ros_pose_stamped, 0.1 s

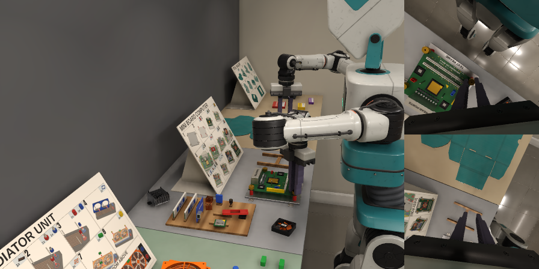R 370 -310 168, 0 0 -100, -97 -23 0, 26. L 280 81 52, 0 0 -100, -70 71 0, 19. Base. Camera 193 1304 722, 31 -88 -36, -95 -32 -3
right_pose: {position: {x: 0.3699, y: -0.3101, z: 0.1682}, orientation: {x: 0.784, y: -0.621, z: 0.000, w: 0.000}}
right_gripper: {position: 0.0264}
left_pose: {position: {x: 0.2800, y: 0.0810, z: 0.0520}, orientation: {x: 0.380, y: -0.925, z: -0.001, w: 0.001}}
left_gripper: {position: 0.0185}
base: {forward: 0.0000, left: 0.0000, turn_left: 0.000}

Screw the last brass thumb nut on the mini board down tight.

right_pose: {position: {x: 0.3698, y: -0.3102, z: 0.1681}, orientation: {x: 0.784, y: -0.621, z: -0.001, w: 0.000}}
right_gripper: {position: 0.0260}
left_pose: {position: {x: 0.2791, y: 0.0813, z: 0.0520}, orientation: {x: 0.140, y: -0.990, z: -0.002, w: 0.002}}
left_gripper: {position: 0.0138}
base: {forward: 0.0002, left: 0.0000, turn_left: 0.000}
